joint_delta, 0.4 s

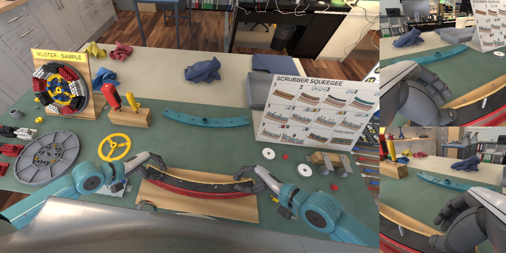R joints -19 50 -25 125 45 -27 35, 277 -139 96, -9 64 -76, 98 18 3, 17, tips 15 31 124, 23 63 125, 6 63 125. L joints -22 46 -20 124 51 -30 26, 276 142 94, -10 -64 -76, -98 19 -3, 17, tips 15 -31 124, 24 -63 126, 7 -63 125. Torso joints 445. Base. Camera 101 10 651, 57 8 -82, 14 -99 0

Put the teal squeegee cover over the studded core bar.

R680412471459419305524545t500477500i500524500m500524500 L681416466461384316553544t500524500i500477500m499476500 B500500500
